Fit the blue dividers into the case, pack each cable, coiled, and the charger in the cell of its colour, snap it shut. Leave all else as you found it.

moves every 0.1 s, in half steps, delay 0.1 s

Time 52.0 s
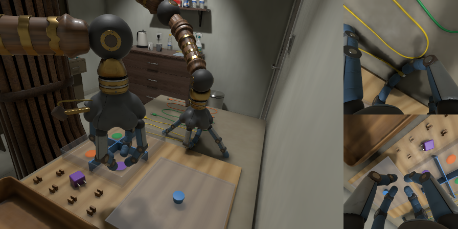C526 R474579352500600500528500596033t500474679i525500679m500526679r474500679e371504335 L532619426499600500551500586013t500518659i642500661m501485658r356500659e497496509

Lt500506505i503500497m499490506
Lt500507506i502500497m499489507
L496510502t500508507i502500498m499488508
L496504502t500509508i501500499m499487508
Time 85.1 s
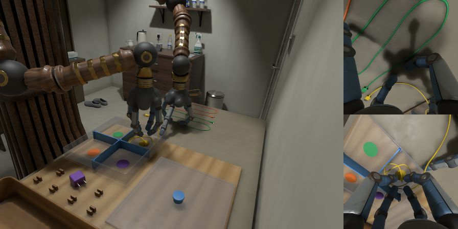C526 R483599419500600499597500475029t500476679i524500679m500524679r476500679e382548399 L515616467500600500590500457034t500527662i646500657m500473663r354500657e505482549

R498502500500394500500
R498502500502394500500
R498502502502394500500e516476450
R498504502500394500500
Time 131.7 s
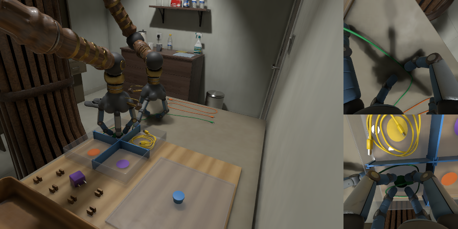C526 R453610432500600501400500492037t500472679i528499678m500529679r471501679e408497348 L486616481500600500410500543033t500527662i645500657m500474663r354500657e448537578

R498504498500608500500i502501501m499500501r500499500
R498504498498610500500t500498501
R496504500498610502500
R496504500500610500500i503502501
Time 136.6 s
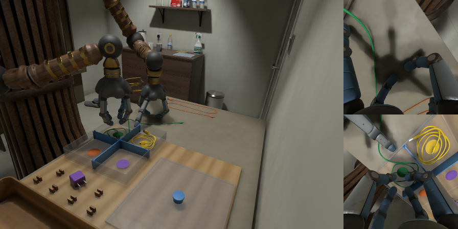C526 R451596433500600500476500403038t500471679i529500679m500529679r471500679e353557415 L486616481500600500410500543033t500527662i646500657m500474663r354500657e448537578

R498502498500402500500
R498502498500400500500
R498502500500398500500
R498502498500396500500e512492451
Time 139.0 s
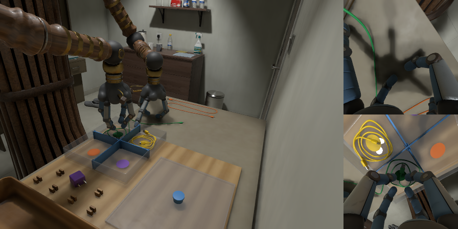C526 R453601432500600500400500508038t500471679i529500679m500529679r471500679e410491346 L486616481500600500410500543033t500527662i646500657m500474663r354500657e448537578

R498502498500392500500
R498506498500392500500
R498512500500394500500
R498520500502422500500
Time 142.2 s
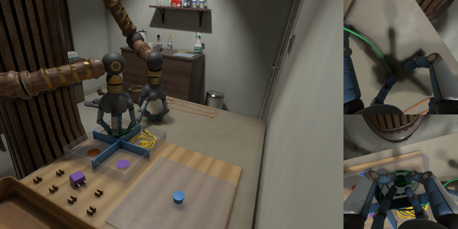C526 R453610432500600500600500490038t500471679i529500679m500529679r471500679e356553398 L486616481500600500410500543033t500527662i646500657m500474663r354500657e448537577

R498502498498612500500t500499501m500501500
R498502496498610500500
R498504496500608500500i502501501
R498504498500604500500
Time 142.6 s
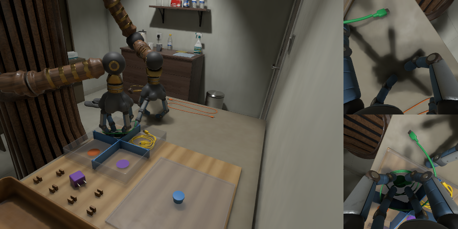C526 R453610432500600500561500421038t500471679i529500679m500529679r471500679e353556411 L486616481500600500410500543033t500527662i646500657m500474663r354500657e448537577

R498502498498602500500t500499500e498504536
R498502498498602502500r499500500
R496502496500602502500
R496502496500600500500
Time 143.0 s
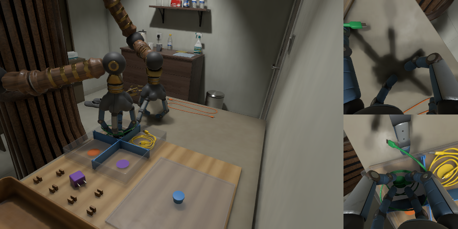C526 R454610432499600501489501401039t500470679i529500679m500529679r471500679e352557416 L486616481500600500410500543033t500527662i646500657m500474663r354500657e448537577

R497502494498600500500t500501500i503502501r499499501
R496502496498602500500i505502501
R498502498500600502500i506502501e500502518
R498502498500598502500r497498501
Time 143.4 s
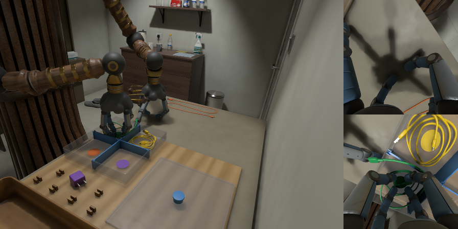C526 R453610432500600500425500434038t500472679i529500679m500529679r472501679e352557417 L486616481500600500410500543033t500527662i646500657m500474663r354500657e448537577

R496502496500554500500
R496502498500484500500t500499500
R496500498500440500500r498498501e503500506
R496496498500428500500
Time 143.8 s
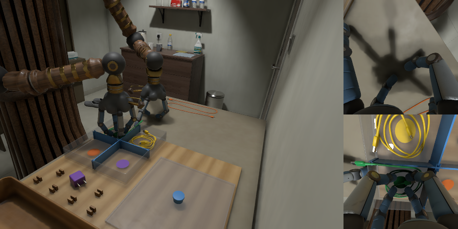C526 R453610432500600501415500448038t500472679i530502679m500529679r471499679e352557418 L486616481500600500410500543033t500527662i646500657m500474663r354500657e448537577

R496484498500440500500i501499501
R498468498500458500500i500498501r500501500
R496454500500472500500r501501499e509500505
R490448503500478500500i499498500e508500501
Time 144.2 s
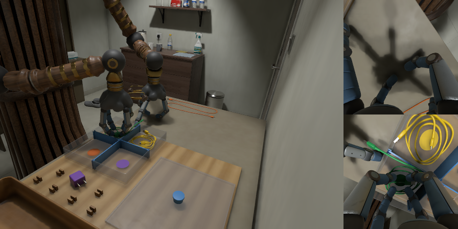C526 R453607432500600501440500420039t500471679i531502679m500529679r470499680e352557418 L486616481500600500410500543033t500527662i646500657m500474663r354500657e448537577

R485454504500482500500i498499499e504500502
R484464502500484500500
R488478503500488500500
R494490501500494500500
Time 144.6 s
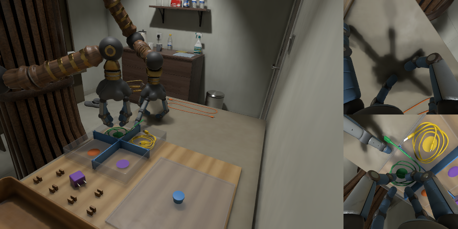C526 R451597433500600501454500411039t500471679i530500679m500529679r471500679e353557416 L486616481500600500410500543033t500527662i646500657m500474663r354500657e448537578

hold
hold
hold
hold
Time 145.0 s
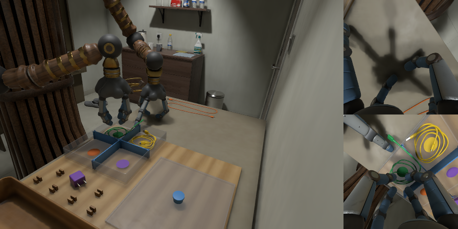C526 R451596433500600501455500411039t500471679i529500679m500529679r471500679e353557416 L486616481500600500410500543033t500527662i646500657m500474663r354500657e448537577

hold
R496500498
hold
hold
R498500500500494500500
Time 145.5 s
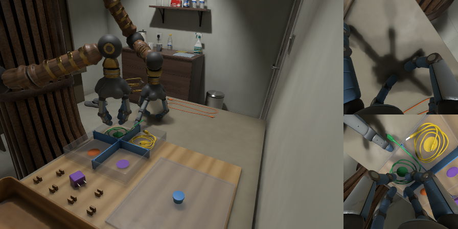C526 R451596433500600501455500411039t500471679i529500679m500529679r471500679e353557416 L486616481500600500410500543033t500527662i646500657m500474663r354500657e448537577

R498502500500460500500
R498502500500422500500
R498502500500404500500e505500495
R498502500500400500500
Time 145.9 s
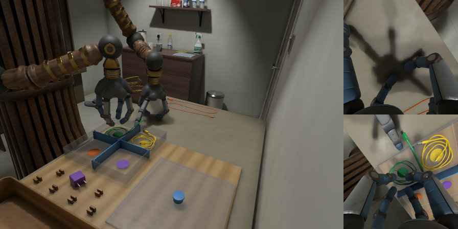C526 R451597433499600500503500400039t500471679i529500679m500529679r471500679e353557414 L486616481500600500410500543033t500527662i646500657m500474663r354500657e448537577

R498502498500398500500
R498502498500396500500e508494463
R498502500500394498500
R498502500500394498500e516484429
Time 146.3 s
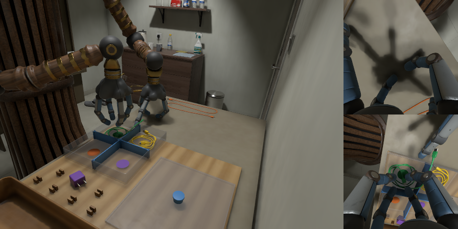C526 R451597433500600499573500432039t500471679i529500679m500529679r471500679e355555405 L486616481500600500410500543033t500527662i646500657m500474663r354500657e448537577

R500502498502394500500
R500504498502394500500
R500502498502394500500
R498502500502394500500
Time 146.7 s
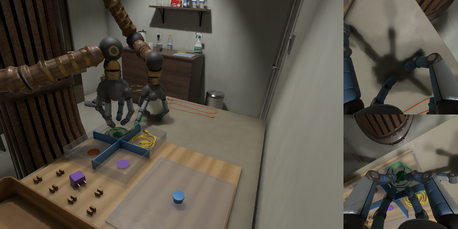C526 R452598433500600499600500506039t500471679i529500679m500529679r471500679e361549385 L486616481500600500410500543033t500527662i646500657m500474663r354500657e448537577

R498502500502394500500
R498502498502396500500
R498502498502396500500
R498502498502394500500
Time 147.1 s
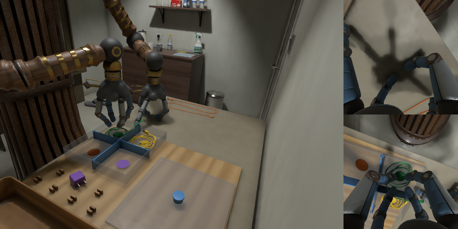C526 R452599432500600499565500576039t500471679i529500679m500529679r471500679e372536366 L486616481500600500410500543033t500527662i646500657m500474663r354500657e448537578

R498502500502394500500
R500502500502394500500
R498502498502394500500
R498502498502394500500
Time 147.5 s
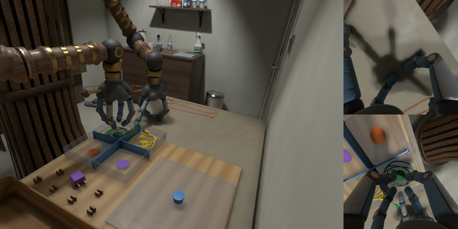C526 R452600433500600500489500599039t500471679i529500679m500529679r471500679e386520353 L486616481500600500410500543033t500527662i646500657m500474663r354500657e448537578

R500502498500396500500
R500502500500396500500
R498502500502394500500
R498502500502394500500
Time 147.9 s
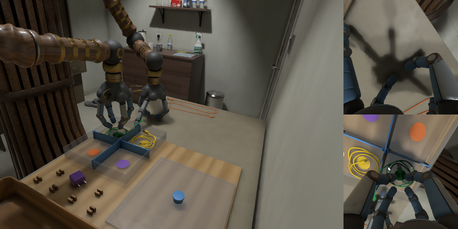C526 R453600432500600500421500561039t500471679i529500679m500529679r471500679e399504347 L486616481500600500410500543033t500527662i646500657m500474663r354500657e448537578

R500502500502394500500
R500500500502394500500
R498500500500394500500
R498502500500394500500
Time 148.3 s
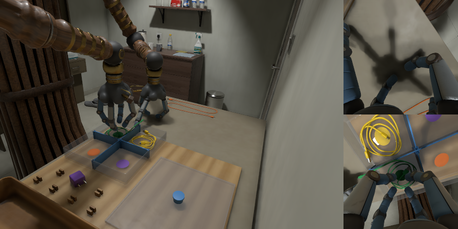C526 R453601433500600500401500484039t500471679i529500679m500529679r471500679e413488347 L486616481500600500410500543033t500527662i646500657m500474663r354500657e448537578

R498506500500396500500
R498512498502396500500e546448519
R498522498502426500500e530476520
R498532498500470500500
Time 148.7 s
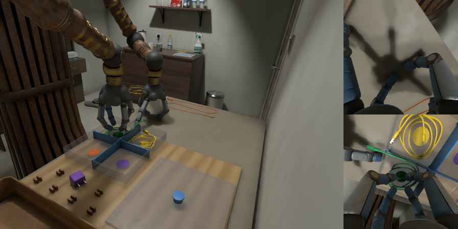C526 R453604432500600500436500424039t500471679i529500679m500529679r471500679e422477351 L486616481500600500410500543033t500527662i646500657m500474663r354500657e448537578

R496534500
R498528500
R498518500
hold
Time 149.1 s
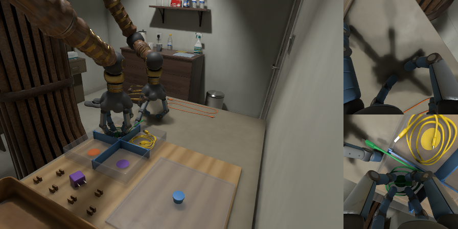C526 R453610432499600500437500422038t500471679i529500679m500529679r473499678e423481352 L486616481500600500410500543033t500527662i646500657m500474663r354500657e448537578

R496504500500532500500r498501501
R496504500500576500500
R496504498500602500500
R496504496500608500500m499500500
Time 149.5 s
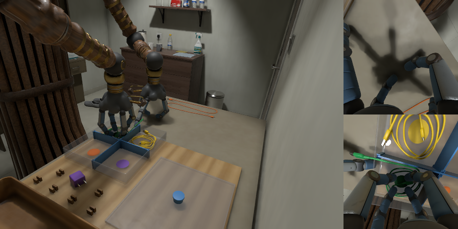C526 R453610433500600501409500458038t500472678i528499678m500529679r471501679e415489349 L486616481500600500410500543033t500527662i646500657m500474663r354500657e448537578

R498504498498608500500i501502501
R498504498498608500500m499500501
R498504498500608500500t500499501r500499500
R498504500500610500500i502502501
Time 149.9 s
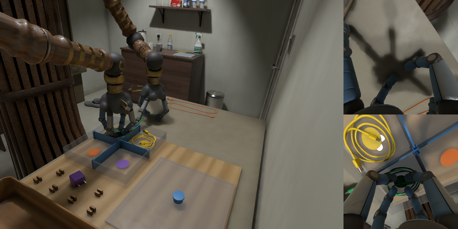C526 R453610432500600501404500527036t500472678i528500678m501527678r471501679e405501348 L486616481500600500410500543033t500527662i646500657m500474663r354500657e448537578

R496504500498610500500
R496504498498608500500
R498504498500608500500t500498501m500502500e429580538
R498504500500610500500i502501501
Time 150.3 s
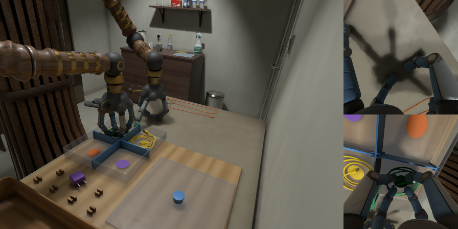C526 R453610432501600501462500593036t500472679i528500679m500528679r471500679e386521354 L486616481500600500410500543033t500527662i646500657m500474663r354500657e448537578

R498504502498610500500m500502500
R498504500498608500500i502501501m500501500
R498504500500608500500t500498501
R498504500500608500500i503501501m500500501
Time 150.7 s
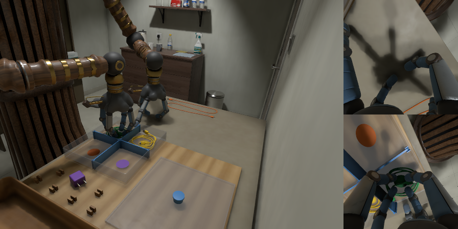C526 R454610432500600500541500591038t500472679i527500679m500529679r474501678e373536366 L486616481500600500410500543033t500527662i646500657m500474663r354500657e448537578

R498504500500610500500t500498501m500499500r497499501
R498504500498610500500t500497501r497499501
R498504500498608500500
R496504500498608500500r497498501
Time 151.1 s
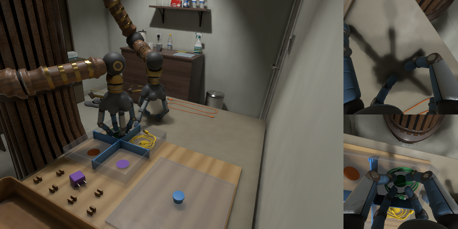C526 R453610432500600500594500533038t500471679i529500679m500528679r472501678e361548384 L486616481500600500410500543033t500527662i646500657m500474663r354500657e448537578

R498504500498610500500e460542602
R498504500498610500500m499501500
R498504500498610500500i501500501
R498504498498608500500t500499501r498497501
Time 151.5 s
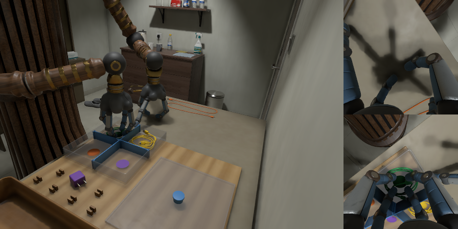C526 R453610432499600500589501454037t500470679i529500679m500527678r471501679e355555404 L486616481500600500410500543033t500527662i646500657m500474663r354500657e448537577

R498504498498606500500
R498504498498606500500r499498501
R498504498498604500500t500499500i502502501e494504536
R498504498498600500500
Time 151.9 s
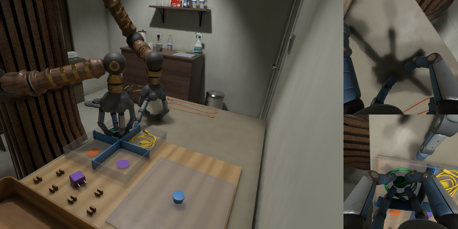C526 R453610432499600500531501405038t500471679i529499679m500529678r470500679e353557414 L486616481500600500410500543033t500527662i646500657m500474663r354500657e448537577

R498504498498600500500t500499500
R498504500500600500500t500501500r500498500
R498504498500600500500e496502514
R496502496498598500500
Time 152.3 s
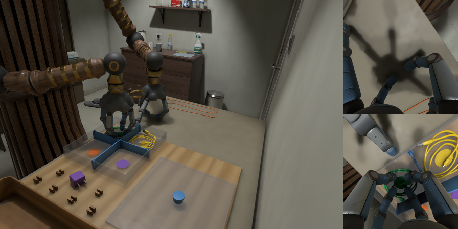C526 R454610433499600501459501409038t500471679i526499678m500529678r473500678e352557417 L486616481500600500410500543033t500527662i646500657m500474663r354500657e448537577

R497502494498600500500i505503502
R498502496500600500500
R496502498500594500500t500499500r499500501e498502514
R496502498500542500500r499500501
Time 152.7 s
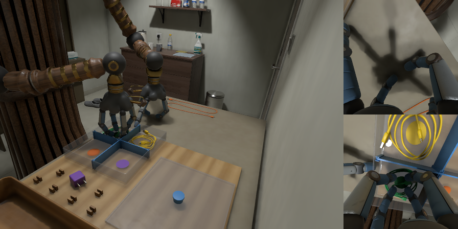C526 R454610432500600501409500459038t500471679i528500679m499529678r471499679e352557418 L486616481500600500410500543033t500527662i646500657m500474663r354500657e448537577

R496502496500474500500i504502501
R496500498500436500500
R496496498500428500500m501500500r499501500
R496482498500442500500i502498501
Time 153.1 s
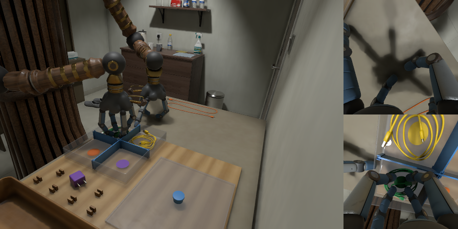C526 R453610432500600501428500430038t500471679i531502679m500529678r471499680e352557417 L486616481500600500410500543033t500527662i646500657m500474663r354500657e448537577

R496466498500460500500i499498500r500501499
R494454501500474500500i498498499
R487448505500480500500i497499499
R485454504500482500500
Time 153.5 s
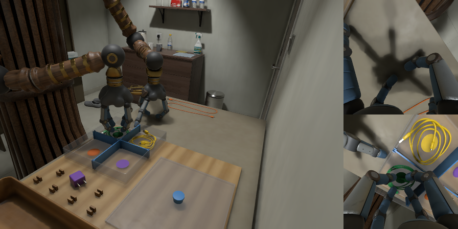C526 R452601433500600501447501415038t500471679i530500679m500529678r471500679e353557418 L486616481500600500410500543033t500527662i646500657m500474663r354500657e448537578

R485466504500482500500
R490482503500488502500
hold
hold
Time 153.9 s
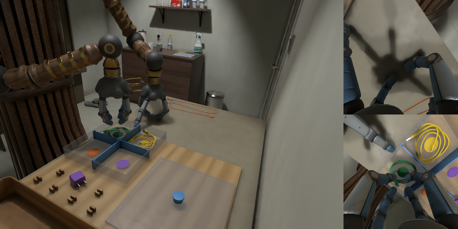C526 R451596433499600501455500411038t500471679i529500679m500529678r471500679e353557418 L486616481500600500410500543033t500527662i646500657m500474663r354500657e448537577

R494498501500458500500t500502500i498500500m500499500r501500500 L500472504t500499500m500501500
R492498503500412498500t500503498i495500498m500496498r504500498 L501442506i500500501m500503498r501500501
R490498503500394498500t500501500i499500500m500499500r501500500 L503424508m500501500r500499500
R488498501500392500500t500504499i494500498m500494498r506500498 L505420509500504500500r500500499e523480511
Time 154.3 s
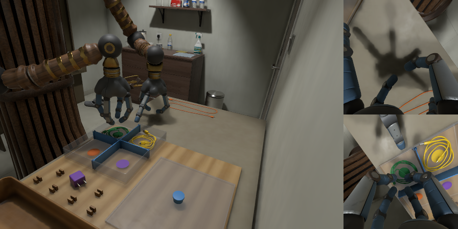C526 R450596434500600500506500400034t500473678i526500678m500527678r473500678e353557413 L486605482500600500410500543031t500526662i647500657m500475662r354500658e450536580

R488498501500392500500t500512495i482500491m500483492r517500492 L535438510500520500500m500499501r500500499
R490498503500392500500t500500501i501500501m500501501r499500501 L571466510500540500500r499500500
R492498503500392500500t500501500i498500500m500499500r501500500 L597486511500558500500r499500500
R492500503502392500500t500493503i510500505m500509505r491500505 L613494513500566500500
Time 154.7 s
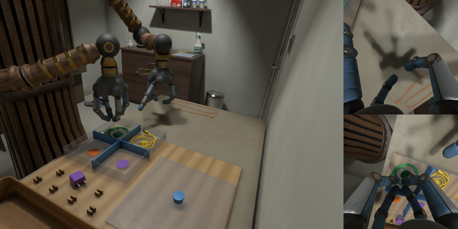C526 R448596435500600499578499437025t500477677i520500676m500522676r478500676e355553398 L500597485500600500425500567032t500526662i646500658m500475663r353500657e462526582

R488500503502392500500 L619498514500568500500
R488498503502390500500 L619498514500570500500
R488496503502390502500t500499501i503500501 L617496514498570498500
R488498503502392502500 L617496514498570498500e569432478
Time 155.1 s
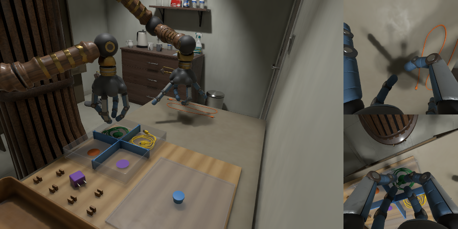C526 R446596435500600499599500515033t500473679i525500678m500526679r474500679e363544376 L527597487499600500470499595032t500526662i646500658m500475663r354500657e480511579

R488498503502392500500 L619498516498570498500e566436467
R488498503502392500500 L619498516500568498500e557444458
R488498503502392500500 L615496515500566498500e550454449
R488498501502392500500 L605498512498562498500e542462449
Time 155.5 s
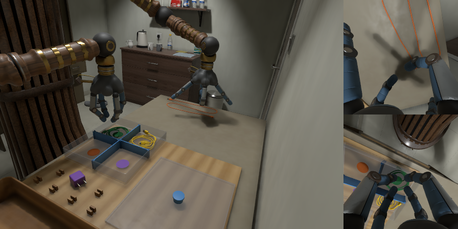C526 R444595436501600499556501583033t500473679i526500679m500526679r474500679e375530359 L553596490499600500522500598032t500526662i646500658m500475663r354500658e493498570

R488498501502392500500 L575510511498546498500
R488498503502392502500e564426455 L541524509500526496500
R488498503502392502500e564424465 L516520504500512496500i500500499
R488498503502396500500e562424471
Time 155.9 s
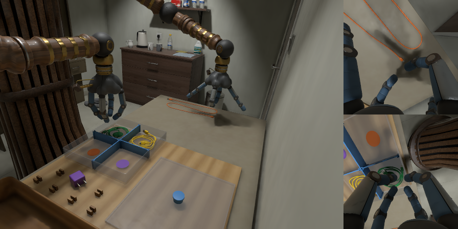C526 R442595437500600500476500597033t500473679i526500679m500526679r474500679e390513348 L565600491499600500545500590032t500526662i645500658m500475663r354500658e497496563

R492498501502432500500 Li501500499
Li503500497
R498498500500498500500 Li503500497
Li505500496
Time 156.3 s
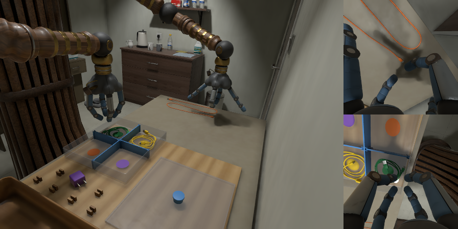C526 R442595438500600500448500586033t500473679i526500679m500526679r474500679e395507346 L565600492500600500544500590032t500526662i642500662m500475663r354500658e496496563

L498500500t500499500i504500496m500501500
L496522502t500499499i503500497m500503498r501500501
L494544501500502500500t500499500i503500497m500501500r500501500
L494552501i503500497r500501500
L496544500500502498500t500500501i503500497m500499501r500500499
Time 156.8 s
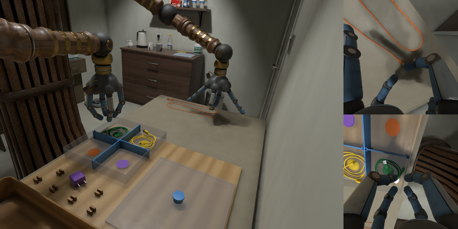C526 R442595438500600500449500586033t500473679i526500679m500526679r474500679e395507346 L565607492500600500545500589029t500525662i641500662m500476662r354500658e495500560

L496536500
L496532500i503500497r499499499
L498528500i503500497r497500497
L498526500500500500500i503500497r497500497
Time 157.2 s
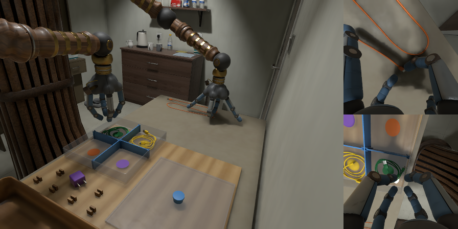C526 R442595438500600500449500586033t500473679i526500679m500526679r474500679e395507346 L565615492500600500546500589030t500525663i639500663m500476663r358500661e494503557

L496516500i503500497r496500496
L496504500i505500496
Lt500496501i507500493m500504501r495500496
hold
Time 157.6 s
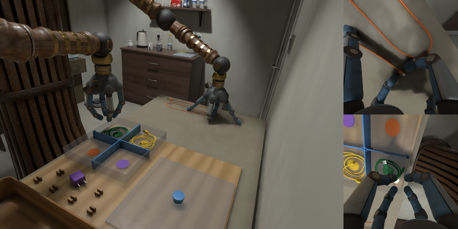C526 R442595438500600500449500586033t500473679i526500679m500526679r474500679e395507346 L565618492500600500546500589029t500524662i640500663m500476662r358500661e494504555

Lt500496501m500504501
Lt500496501m500504501
Lt500496501m500504501
Lt500496501m500504501
